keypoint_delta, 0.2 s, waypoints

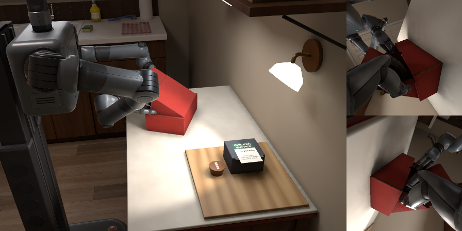R -104 672 1241, 94 30 -18, 19 1 98, 0, tips 17 38 123, 24 53 125, 6 52 123, -14 43 56. L -50 660 1455, 87 38 -32, 36 -3 93, 23, tips 17 -26 124, 25 -65 125, 6 -65 124, -13 -40 65. Base. Camera 770, -1 49 87, 100 3 0

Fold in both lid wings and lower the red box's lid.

R500500500500500500500500500t501516494i499488495m500497499r500500500 L490477522502505513499505497t499503500i501495500m500494500r500500501 B500500500
